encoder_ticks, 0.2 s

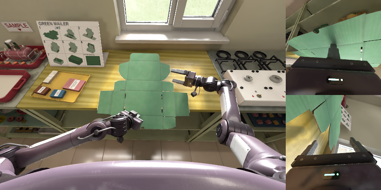R joints 35 19 14 44 -84 -2 65, 642 -194 948, 47 87 -16, -21 29 93, 110. L joints 19 46 -64 124 -14 -57 61, 406 29 864, 55 -33 -77, 51 86 0, 0. Torso joints 767. Base. Head 0 54. Camera 127 0 1468, 58 0 -82, 0 -100 0
2448,2264,2204,2552,1097,2029,2784,110,2264,2568,1317,3455,1891,1404,2740,0,767,0,0,2048,2048,2668

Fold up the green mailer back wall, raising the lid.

2509,2297,2115,2438,1098,2132,2773,110,2264,2569,1313,3453,1898,1406,2736,1,767,0,0,2048,2049,2668
